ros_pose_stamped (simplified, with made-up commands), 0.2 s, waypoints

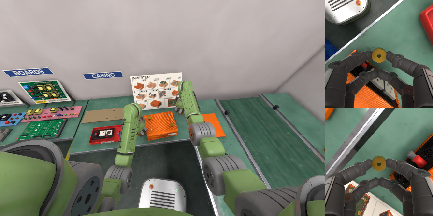R 636 -70 906, 0 0 -100, -86 51 0, 19, tips 18 -17 146, 18 18 146, -18 6 142, -18 -6 143. L 428 204 897, 0 0 -100, 40 91 0, 19, tips 18 17 146, 18 -17 146, -18 -7 142, -18 5 142. Base. Head 7 52. Camera 109 10 1605, 61 7 -79, 12 -99 0
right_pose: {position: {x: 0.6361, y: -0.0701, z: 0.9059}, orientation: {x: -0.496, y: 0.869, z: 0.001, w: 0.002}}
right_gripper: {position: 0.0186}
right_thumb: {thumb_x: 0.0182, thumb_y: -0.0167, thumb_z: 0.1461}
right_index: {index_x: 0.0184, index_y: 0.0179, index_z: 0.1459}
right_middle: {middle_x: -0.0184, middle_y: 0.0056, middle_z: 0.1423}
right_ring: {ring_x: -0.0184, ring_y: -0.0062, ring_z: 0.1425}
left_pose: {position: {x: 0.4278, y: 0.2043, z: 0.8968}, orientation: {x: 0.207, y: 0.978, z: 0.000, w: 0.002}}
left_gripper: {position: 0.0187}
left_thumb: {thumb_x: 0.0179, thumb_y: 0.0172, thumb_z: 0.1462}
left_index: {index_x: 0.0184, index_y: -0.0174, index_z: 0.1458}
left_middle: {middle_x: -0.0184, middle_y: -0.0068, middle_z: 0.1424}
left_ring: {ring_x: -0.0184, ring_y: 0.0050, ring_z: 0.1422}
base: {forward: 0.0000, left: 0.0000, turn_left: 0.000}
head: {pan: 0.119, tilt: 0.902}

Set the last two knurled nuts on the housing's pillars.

right_pose: {position: {x: 0.6301, y: -0.0649, z: 0.9408}, orientation: {x: -0.796, y: 0.605, z: 0.001, w: -0.001}}
right_gripper: {position: 0.0041}
right_thumb: {thumb_x: 0.0182, thumb_y: -0.0035, thumb_z: 0.1410}
right_index: {index_x: 0.0184, index_y: -0.0014, index_z: 0.1386}
right_middle: {middle_x: -0.0184, middle_y: -0.0013, middle_z: 0.1389}
right_ring: {ring_x: -0.0184, ring_y: 0.0015, ring_z: 0.1391}
left_pose: {position: {x: 0.4285, y: 0.2013, z: 0.9280}, orientation: {x: -0.170, y: 0.985, z: 0.000, w: -0.001}}
left_gripper: {position: 0.0042}
left_thumb: {thumb_x: 0.0180, thumb_y: 0.0035, thumb_z: 0.1405}
left_index: {index_x: 0.0184, index_y: 0.0024, index_z: 0.1380}
left_middle: {middle_x: -0.0184, middle_y: 0.0011, middle_z: 0.1388}
left_ring: {ring_x: -0.0184, ring_y: -0.0019, ring_z: 0.1388}
base: {forward: 0.0002, left: 0.0004, turn_left: 0.000}
